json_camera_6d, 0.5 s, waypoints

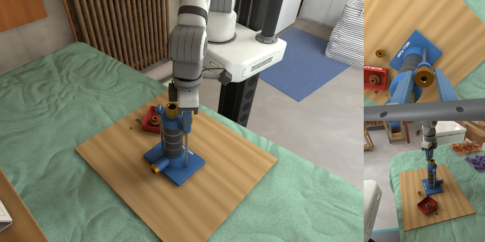R 13 -3 713, 0 70 71, 1 71 -70, 35. Camera 1538, 0 -70 -71
{"arm": {"position": [0.013, -0.003, 0.713], "rotation": [1.000, -0.010, 0.006, 0.011, 0.714, -0.701], "gripper": 0.035}}

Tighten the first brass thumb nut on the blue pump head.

{"arm": {"position": [0.013, -0.003, 0.714], "rotation": [0.975, 0.157, -0.159, -0.223, 0.695, -0.683], "gripper": 0.000}}
